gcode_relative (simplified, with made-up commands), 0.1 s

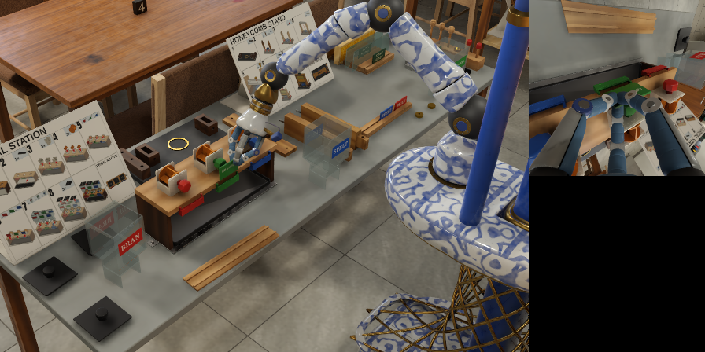R 533 356 197, 5 51 -86, 54 71 46, 0, tips 0 -5 147, 6 3 146, -9 7 147. Base. Camera -552 1428 1342, 53 -58 -62, -73 -68 1

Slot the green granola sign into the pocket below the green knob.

G91 G1 X-0.4 Y0.3 Z-1.5 A0.8 B-1.3 C0.2 S12.5
